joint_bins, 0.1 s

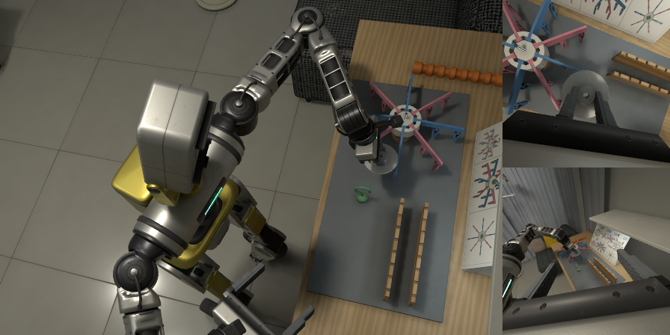R joints 71 49 -18 115 -64 74 -12, 374 -117 512, 23 93 -29, 97 -21 10, 110. L joints 79 88 -79 133 -111 82 69, 370 357 180, 34 14 -93, 38 -93 0, 30. Torso joints 463. Base. Camera 543 -226 1443, -33 28 -90, 85 50 -16

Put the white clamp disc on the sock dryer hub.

128 128 128 128 128 128 128 255 126 136 129 119 130 124 124 47 128 128 128 128
